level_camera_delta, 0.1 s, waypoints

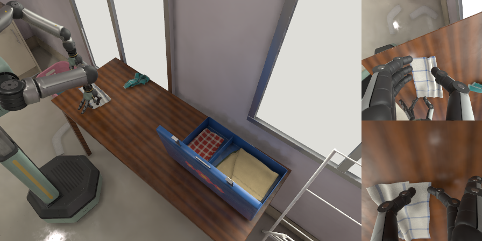R -597 1428 1201, -1 100 -1, -79 -2 -61, 24, tips 0 -22 145, 23 98 133, 0 20 147, -23 101 131. L -715 1327 1423, 1 100 0, 91 0 42, 39, tips 0 30 145, 23 -28 147, 0 -28 147, -23 -28 147. Base. Camera 1452, 0 80 60, 100 0 0

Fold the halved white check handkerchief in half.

R500502500500500500501t500500500i500505495m500500500r500503498 L500500500500498501501t500500500i500500500m500500500r500500500 B500500500
